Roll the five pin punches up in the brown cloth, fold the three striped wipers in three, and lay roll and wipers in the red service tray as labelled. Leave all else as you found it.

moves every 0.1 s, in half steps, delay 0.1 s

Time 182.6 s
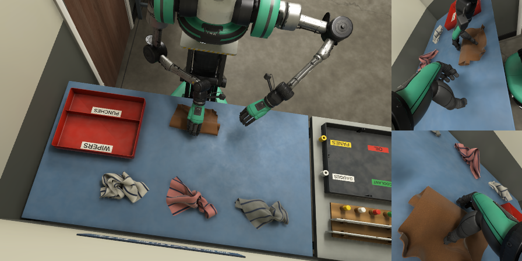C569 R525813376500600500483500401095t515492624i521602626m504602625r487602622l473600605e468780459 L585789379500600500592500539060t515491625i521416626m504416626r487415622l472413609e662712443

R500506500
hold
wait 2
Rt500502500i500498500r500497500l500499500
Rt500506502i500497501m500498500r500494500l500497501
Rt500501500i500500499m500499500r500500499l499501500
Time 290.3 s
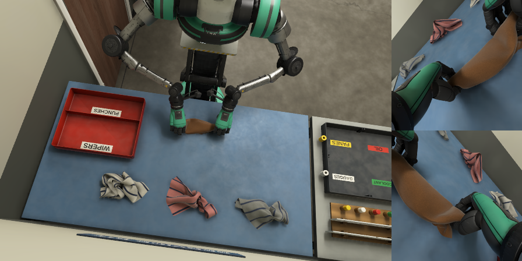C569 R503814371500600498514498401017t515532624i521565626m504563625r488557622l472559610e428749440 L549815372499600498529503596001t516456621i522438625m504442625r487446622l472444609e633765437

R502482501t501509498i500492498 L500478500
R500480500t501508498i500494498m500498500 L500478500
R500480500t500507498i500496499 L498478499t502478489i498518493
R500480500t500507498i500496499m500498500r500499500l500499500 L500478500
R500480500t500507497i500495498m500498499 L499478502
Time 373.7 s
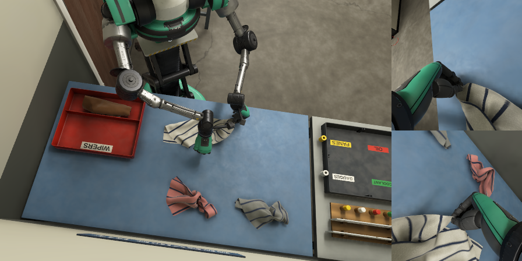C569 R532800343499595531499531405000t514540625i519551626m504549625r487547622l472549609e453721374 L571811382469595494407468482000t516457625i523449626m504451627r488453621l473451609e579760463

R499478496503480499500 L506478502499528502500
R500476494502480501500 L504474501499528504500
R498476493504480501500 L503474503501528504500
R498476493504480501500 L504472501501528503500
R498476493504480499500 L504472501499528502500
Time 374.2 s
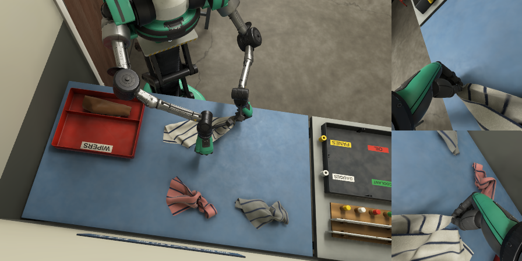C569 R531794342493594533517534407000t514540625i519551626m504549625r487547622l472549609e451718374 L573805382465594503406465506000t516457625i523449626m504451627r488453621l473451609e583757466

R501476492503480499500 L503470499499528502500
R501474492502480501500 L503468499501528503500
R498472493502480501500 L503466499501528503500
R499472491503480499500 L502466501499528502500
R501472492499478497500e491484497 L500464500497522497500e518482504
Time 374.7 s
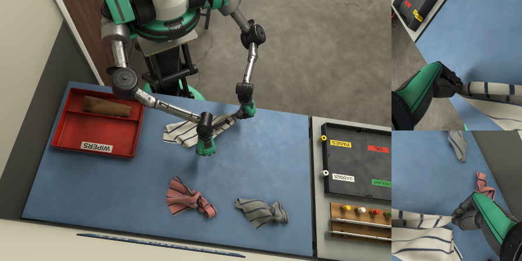C569 R531788340487593534533536413000t514540625i519551626m504549625r487547622l472549609e450716373 L573798382465593512412463529000t516456625i523449626m504450627r488453621l473451609e587754467

R501470490491476495500 L498462499494514492500e515482501
R503468491488476492500 L498456499493512489500
R507466487489476490500 L499452497494512487500
R507466486488476492500 L499450497494512487500
R508464484488476492500 L497448497494510487500
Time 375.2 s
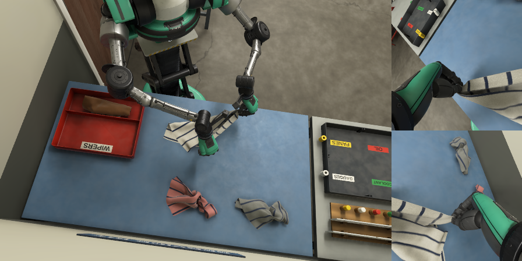C569 R532781337486596525552529420000t514540625i519551626m504549625r487547622l472549609e446713372 L574787382474596512415471544000t516456625i523449626m504450627r488453621l473451609e590750467

R510462482488476492500 L498446495494510487500
R510460482488474492500 L498444495494512487500
R510458482488474492500 L498442495491512488500
R510460482488476492500 L498442495491512488500
R510458484489478490500 L499444496494510487500
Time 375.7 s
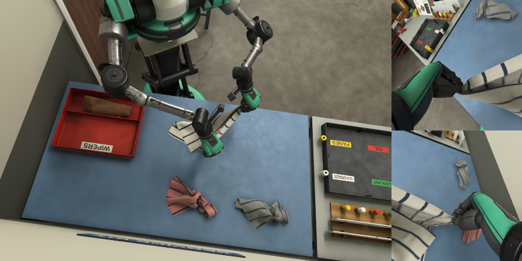C569 R535771332489599512571516432000t514540625i519551626m504549625r487547622l472549609e443711372 L573773380486599508417484554000t516456625i523449626m504450627r488453621l473451609e592746465

R508456484489480490500 L499444496494508487500
R505456485489488488500 L499446496492504487500
R505454485490494486500e481484500 L498446495490500486500e505476485
R503454486490496486500 L499446497491496484500
R503452486488496485500 L499446497491496484500
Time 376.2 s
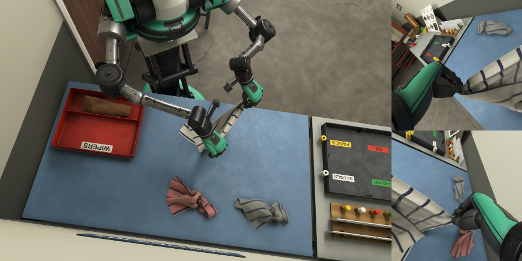C569 R538760328498600502581503441000t514540625i519551626m504549625r487547622l472549609e439708372 L573759378498600501419497559000t516456625i523449626m504450627r488453621l473451609e594741461

R505452485488498485500 L499446496490496486500
R505450485491498484500 L500446494490496486500
R505448485491498484500 L502446494491496484500
R503448486490498486500 L499446496491496484500e505464485
R503446486490498486500 L499444496490496486500e512448489
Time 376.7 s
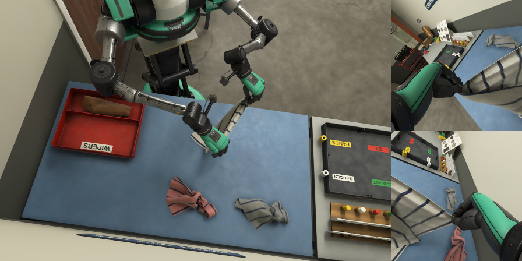C569 R540747325512599493582486444000t515540625i519551626m504549625r487547622l472549609e435706372 L574745376512599493418514556000t516456625i523449626m504451627r488453621l473451609e593735457

R503446486489498483500 L502444494490496486500e515438493
R505444487489498483500 L502446494491496484500e515438495
R505444487490498486500 L502446494491496484500e511438493
R505442487490496486500 L502444494490498486500e506438494
R503442486489496483500 L503444492490496486500e504442495
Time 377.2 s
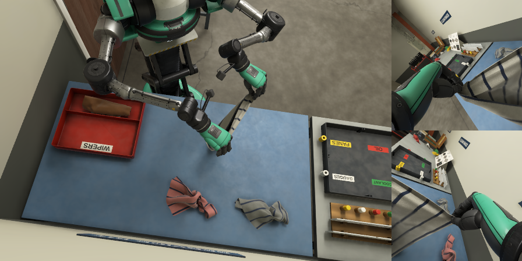C569 R542733322525596485581471448000t515540625i519551626m504549625r487547622l472549609e432704372 L574731374525596485420529552000t516456625i523449626m504451627r488453621l473451609e596720454

R503438486489498483500 L503442492490496486500e501446496
R503438486490498486500 L503444492490496486500e498448495
R505438487490498486500 L503446492490498486500e497452497
R504444489492498487500 L503450492490498486500e495458496
R501456490493498489500 L502460494493498489500e495470496
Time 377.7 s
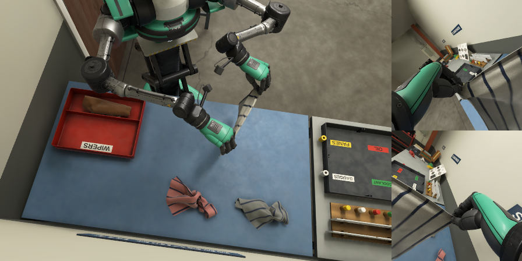C569 R544718318538590478577456454000t515540625i519551626m504549625r487547622l472549609e431702372 L575717371538590478423544546000t516456625i523449626m504451627r488453621l473451609e596707453

R500470494494500492500 L501474496496498492500e495480496
R499486496 L501486498497498497500e498488499
hold
hold
hold
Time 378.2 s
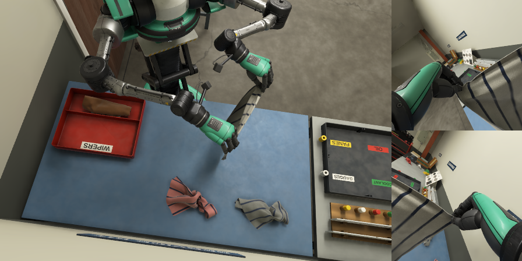C569 R545711317543587475575450457000t515540625i519551626m504549625r487547622l472549609e430701372 L576711370543587475425550544000t516456625i523449626m504451627r488453621l473451609e595702452

hold
hold
hold
hold
hold
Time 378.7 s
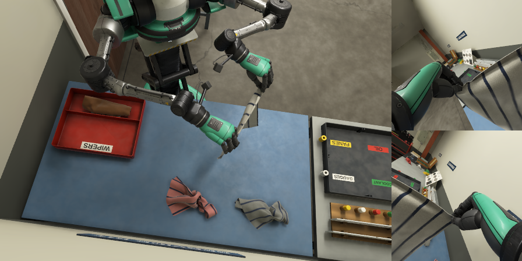C569 R545711317543587475575450457000t515540625i519551626m504549625r487547622l472549609e430701372 L576711370543587475425550544000t516456625i523449626m504451627r488453621l473451609e595702452

hold
hold
hold
hold
hold
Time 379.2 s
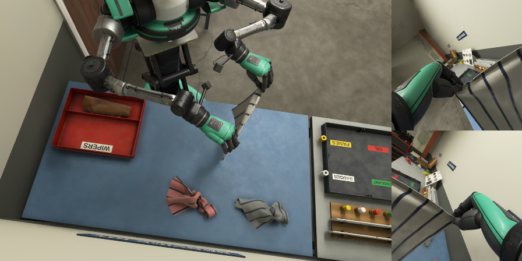C569 R545711317543587475575450457000t515540625i519551626m504549625r487547622l472549609e430701372 L576711370543587475425550544000t516456625i523449626m504451627r488453621l473451609e595702452

hold
hold
hold
hold
hold
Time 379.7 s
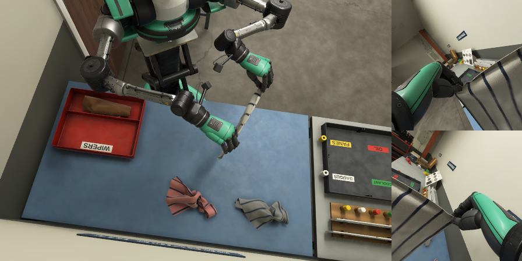C569 R545711317543587475575450457000t515540625i519551626m504549625r487547622l472549609e430701372 L576711370543587475425550544000t516456625i523449626m504451627r488453621l473451609e595702452

hold
hold
hold
hold
hold
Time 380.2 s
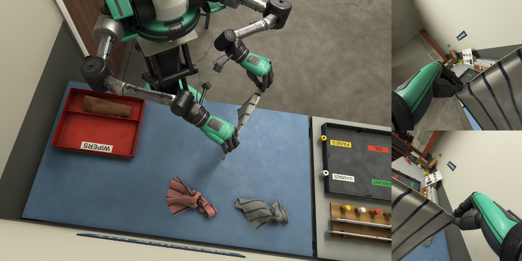C569 R545711317543587475575450457000t515540625i519551626m504549625r487547622l472549609e430701372 L576711370543587475425550544000t516456625i523449626m504451627r488453621l473451609e595702452

hold
hold
hold
hold
hold
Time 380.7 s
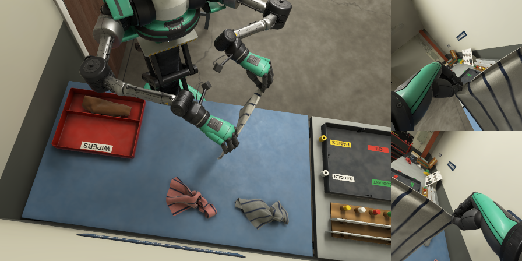C569 R545711317543587475575450457000t515540625i519551626m504549625r487547622l472549609e430701372 L576711370543587475425550544000t516456625i523449626m504451627r488453621l473451609e595702452

hold
hold
hold
hold
hold
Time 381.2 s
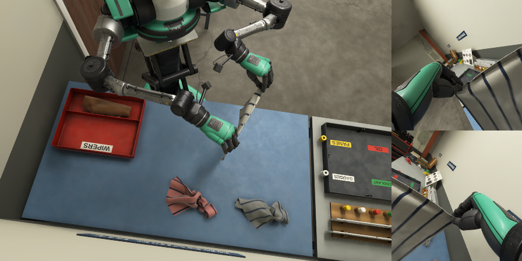C569 R545711317543587475575450457000t515540625i519551626m504549625r487547622l472549609e430701372 L576711370543587475425550544000t516456625i523449626m504451627r488453621l473451609e595702452

hold
hold
hold
hold
hold
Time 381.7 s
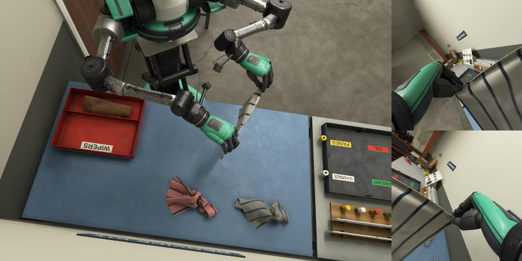C569 R545711317543587475575450457000t515540625i519551626m504549625r487547622l472549609e430701372 L576711370543587475425550544000t516456625i523449626m504451627r488453621l473451609e595702452

hold
hold
hold
hold
hold
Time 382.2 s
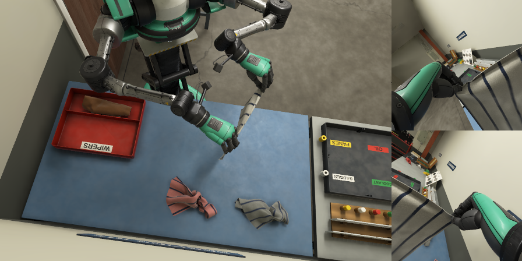C569 R545711317543587475575450457000t515540625i519551626m504549625r487547622l472549609e430701372 L576711370543587475425550544000t516456625i523449626m504451627r488453621l473451609e595702452

hold
hold
hold
hold
hold
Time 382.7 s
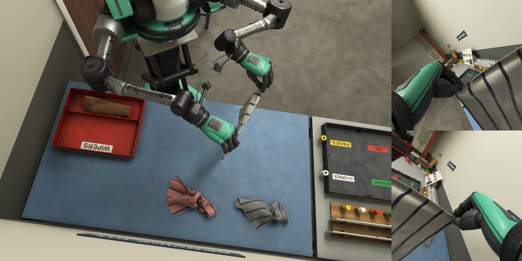C569 R545711317543587475575450457000t515540625i519551626m504549625r487547622l472549609e430701372 L576711370543587475425550544000t516456625i523449626m504451627r488453621l473451609e595702452

hold
hold
hold
R499498497 L502500501
R501494496 L504500499
R504488495 L507500498
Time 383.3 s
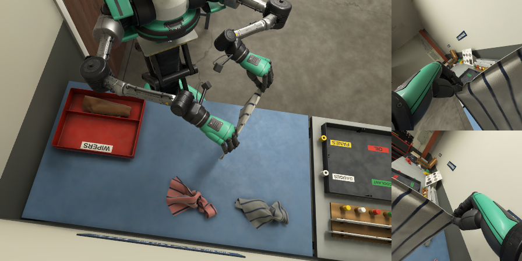C569 R545710317543587475575450457000t515540625i519551626m504549625r487547622l472549609e431701372 L576711370543587475425550544000t516456625i523449626m504451627r488453621l473451609e595702452

R508486496 L510500497
R508484494 L512500496
R508482494 L512500496
R508480494 L510500495
R508482494 L510500495
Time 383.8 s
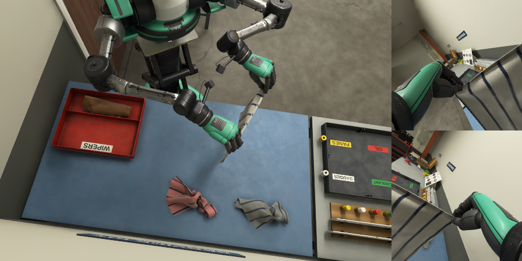C569 R547707316543587475575450457000t515540625i519551626m504549625r487547622l472549609e434700372 L578711369543587475425550544000t516456625i523449626m504451627r488453621l473451609e596702453

R508484494 L510500495
R508484494 L510500495
R506486496 L508500496
R503490497
L502500501
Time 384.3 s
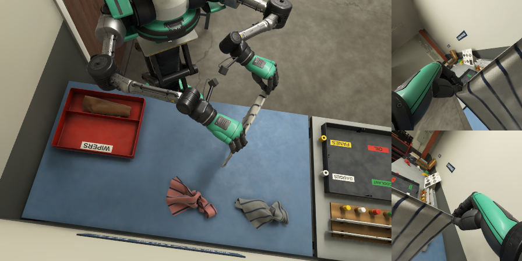C569 R550703315543587475575450457000t515540625i519551626m504549625r487547622l472549609e437698372 L580711368543587475425550543000t516456625i523449626m504451627r488453621l473451609e596702453

hold
hold
hold
hold
hold
hold
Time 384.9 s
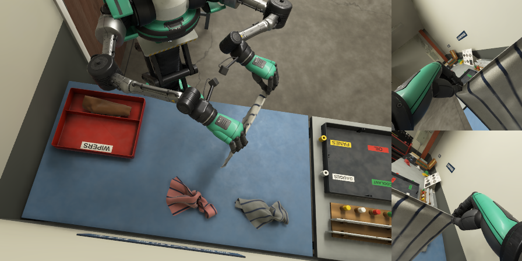C569 R550702315543587475575450457000t515540625i519551626m504549625r487547622l472549609e438698372 L580711368543587475425550543000t516456625i523449626m504451627r488453621l473451609e596702453

R499500497
hold
B500500498
B500500493
B500501485
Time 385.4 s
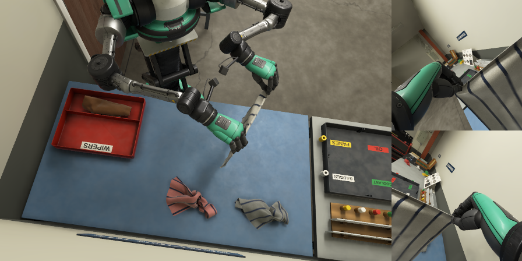C569 R550702315543587475575450456000t515540625i519551626m504549625r487547622l472549609e438698373 L580711368543587474425550544000t516456625i523449626m504451627r488453621l473451609e596702453

B500502476
B500502466
B500502458
B500503450
B500504443
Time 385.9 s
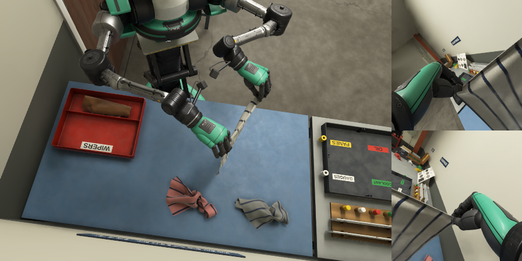C569 R535702310540587470570450449000t516540625i519551626m504549625r487547622l472549609e429698378 L570711359540587470430550551000t516456625i523449626m504451627r488453621l473451609e594702442

B500504436
B500504431
B500505426
B500505421
B500505418
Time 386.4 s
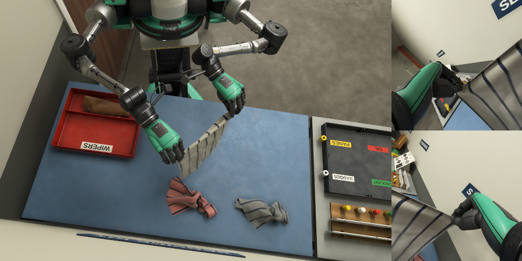C569 R497702303533586462557450435000t516540625i519551626m504549625r487547622l472549609e410698394 L543711343532587462443550565000t516456625i523449626m504451627r488453621l473451609e586702418

B500505416
B501505414
B501505413
B500505414
Lm501509495 B500505416
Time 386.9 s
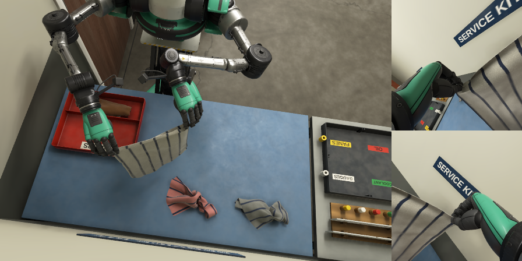C569 R447702307520587454534450420000t516540625i519551626m504548625r487547622l472549609e391698420 L503711331520587454466550579000t515456625i523449625m504450627r488453621l473451609e566702390

B500505418
B500505422
B500505426
B500504431
B500504437
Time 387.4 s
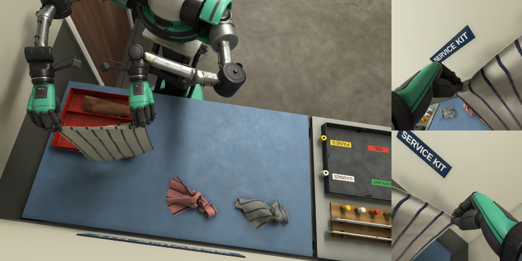C569 R403703325506587450510450414000t517540625i519552626m504548625r487547622l472549609e382698449 L464711332506587450490550586000t515456625i523450625m504450627r488453621l473451609e541702371

B500503444
B500503451
B500503458
B500502467
L503500499 B500501476
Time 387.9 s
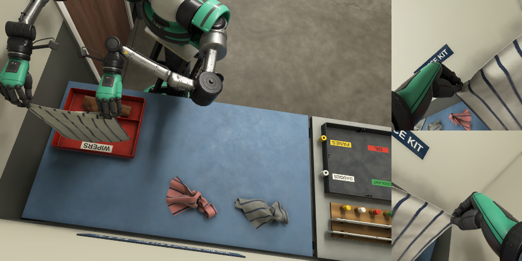C569 R377703344496587450493450414000t517540625i519552626m504548625r487547622l472549609e381698470 L438711340496587450507550586000t515456625i523450625m504450627r488453621l473451609e521702362

B500501485
hold
hold
hold
B500500499
